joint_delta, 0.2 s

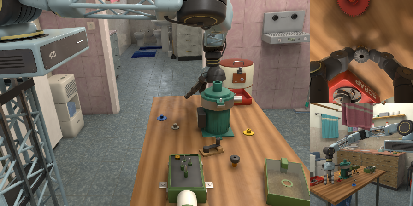R joints 9 93 68 90 -93 68 -56, 654 383 34, 0 0 -100, -75 66 0, 22, tips 0 -24 177, 30 122 159, 0 22 180, -30 126 155. Torso joints 683. Base. Camera 486 -658 488, -8 92 -39, 100 6 -7

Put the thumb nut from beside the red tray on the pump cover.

R499501499499500500500485t500512494i500503497m500479491r500500500
